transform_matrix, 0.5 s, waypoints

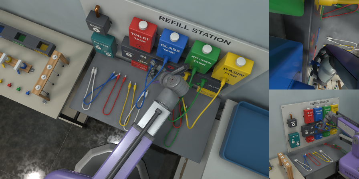R 696 -112 1051, 65 73 -19, -12 -16 -98, 0, tips 13 38 104, 19 59 103, 7 32 75, -8 29 68, -17 31 59. Base. Camera 309 -129 2017, 25 6 -97, 23 -97 -1
matrix: 0.749 -0.115 0.653 0.696 -0.662 -0.156 0.733 -0.112 0.017 -0.981 -0.193 1.051; gripper: 0.000; thumb: 0.013 0.038 0.104; index: 0.019 0.059 0.103; middle: 0.007 0.032 0.075; ring: -0.008 0.029 0.068; little: -0.017 0.031 0.059
base: 0.000 0.000 0.000

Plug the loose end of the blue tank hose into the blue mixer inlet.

matrix: 0.756 -0.120 0.644 0.706 -0.655 -0.156 0.739 -0.112 0.012 -0.981 -0.196 1.049; thumb: 0.021 0.064 0.082; index: 0.025 0.035 0.082; middle: 0.007 0.032 0.070; ring: -0.008 0.029 0.063; little: -0.017 0.031 0.057
